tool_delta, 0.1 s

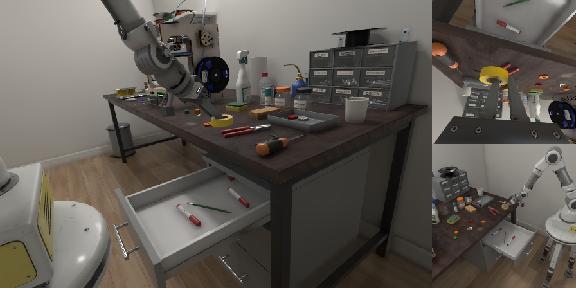R -14 156 674, 50 70 51, -72 0 70, 16. Camera 490, -3 34 94, 100 8 0

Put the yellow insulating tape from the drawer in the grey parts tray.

R457469533500500500494
